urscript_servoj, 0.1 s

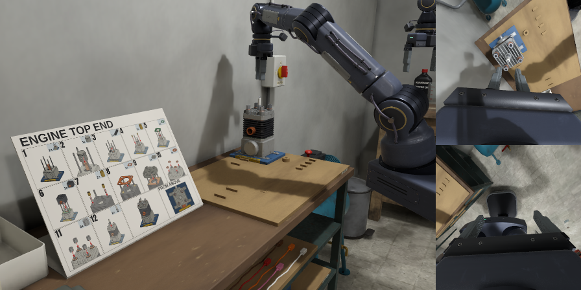R joints -14 5 20 99 -18 88 36, 340 -125 1209, 0 0 -100, 0 -100 0, 110. L joints 27 37 36 48 -42 99 -97, 550 404 1175, 0 1 -100, -100 4 0, 29. Torso joints 573. Base. Camera -724 959 1298, 92 -28 -27, -29 -96 0
servoj([-0.2458, 0.0844, 0.3452, 1.7270, -0.3170, 1.5398, 0.6359]) # right
rq_move(0) # right
servoj([0.4692, 0.6410, 0.6315, 0.8370, -0.7308, 1.7331, -1.6854]) # left
rq_move(189) # left
set_torso([0.573])
set_base([0.000, 0.000, 0.0000])

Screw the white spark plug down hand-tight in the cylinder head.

servoj([0.4598, 0.6434, 0.6289, 0.8183, -0.7336, 1.7487, -1.6905]) # left
set_base([0.000, 0.000, -0.0002])
